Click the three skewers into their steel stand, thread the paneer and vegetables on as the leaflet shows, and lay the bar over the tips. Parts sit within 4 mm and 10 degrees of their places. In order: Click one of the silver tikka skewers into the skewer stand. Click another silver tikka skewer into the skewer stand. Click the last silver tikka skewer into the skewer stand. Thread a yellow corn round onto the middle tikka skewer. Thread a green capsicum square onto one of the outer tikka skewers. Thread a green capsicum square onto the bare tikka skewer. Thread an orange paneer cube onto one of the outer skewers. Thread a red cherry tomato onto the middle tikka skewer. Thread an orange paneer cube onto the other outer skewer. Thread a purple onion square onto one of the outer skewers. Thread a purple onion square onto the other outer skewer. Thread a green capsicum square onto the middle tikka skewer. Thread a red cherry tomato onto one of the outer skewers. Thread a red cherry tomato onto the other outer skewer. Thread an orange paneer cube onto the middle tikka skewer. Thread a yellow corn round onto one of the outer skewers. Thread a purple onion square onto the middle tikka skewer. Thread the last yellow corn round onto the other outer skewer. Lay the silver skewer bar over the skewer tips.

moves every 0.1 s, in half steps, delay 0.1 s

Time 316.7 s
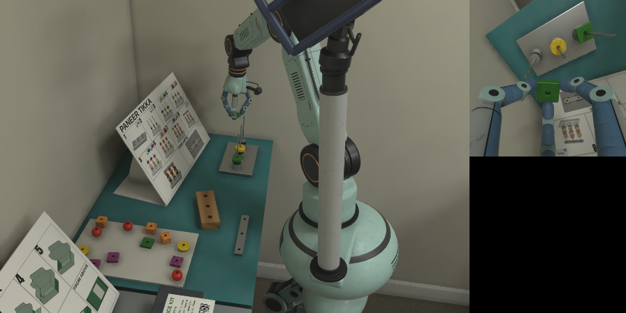C535 R504698604501600501410501456034t500475647i523513647m480512646e535590536

R521498511500466500500
R522500509500464500500
R520500509500464500500
R518500510502468499500
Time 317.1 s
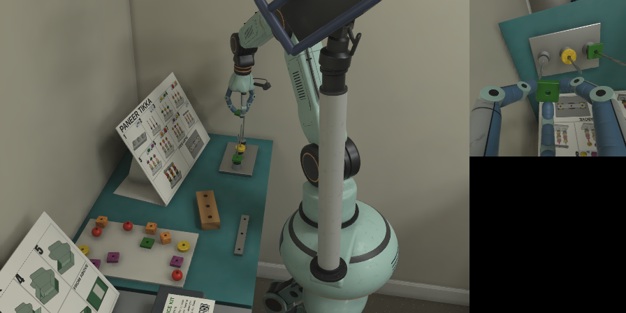C535 R509698606501600500425501433034t500475647i523513647m480512646e537590536

R517500508502472499500
R510500505500484500500
hold
hold
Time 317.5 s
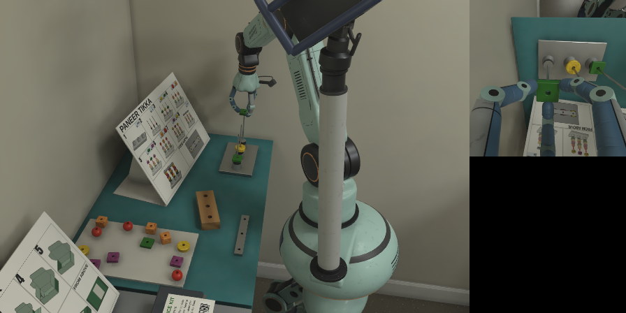C535 R512698608501600501440501420034t500475647i523513647m480512646e538590537

hold
R499506498i489491495
R499512498500502500500
R499516498
R500518500500502500500
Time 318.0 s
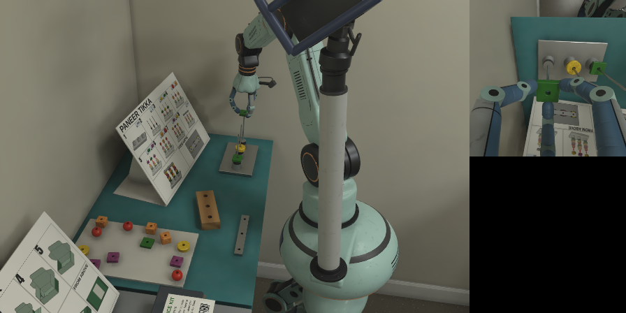C535 R512699608501600501440501420034t500475647i523513647m480512646e538590537

R500526500
R500536500
R498548501
R498558501
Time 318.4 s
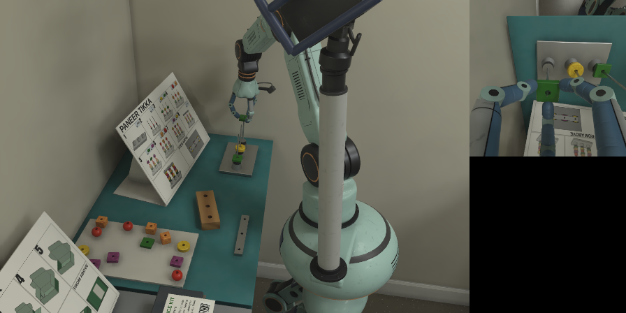C535 R512705608501600501439501421034t500475647i523513647m480512646e536592540

R500564500m508495497
R500562500
R500554500
R500540500
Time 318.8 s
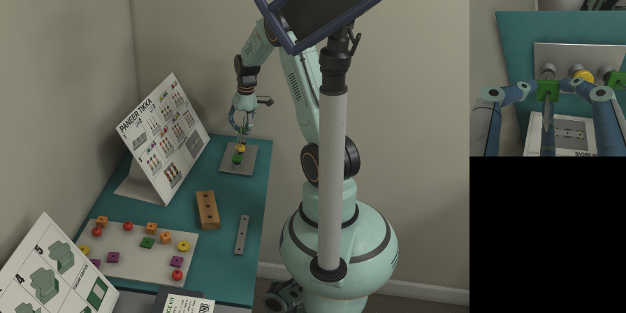C535 R512718608501600501439501421034t500475647i523513647m481512646e534597546

R500526500
R500514500t500507497i491493496m506496497
R500506500t500502499i497498499m502499499
Rt500499500i501501500m499501500
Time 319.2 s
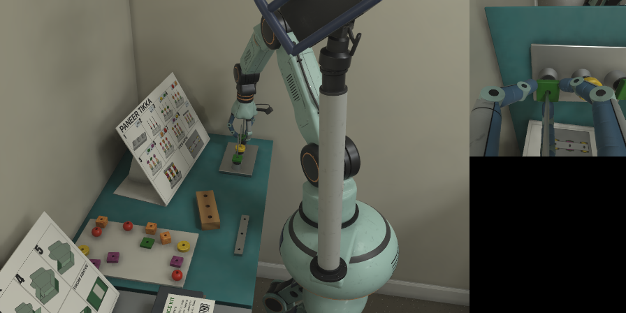C535 R512725608501600501439501421034t500475647i523513647m481512646e532600549

Rt500497500i503502500m497502500
Rt500495500i504502500m496502500
Rt500494500i505503500m493504500
Ri503501500m494503500
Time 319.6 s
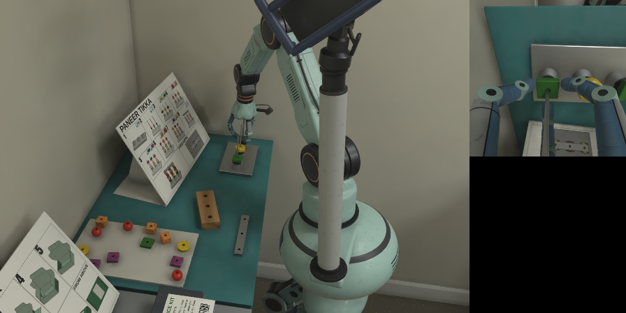C535 R512725608501600501439501421040t500472647i526515647m478513646e532600549

Rt500498500
hold
hold
R500486500
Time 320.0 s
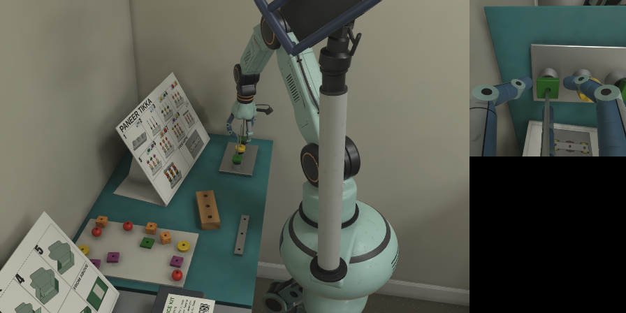C535 R512725608501600501439501421049t500467647i529516647m472516646e532600549

R500470500
R502448499
R502430499
R499416498
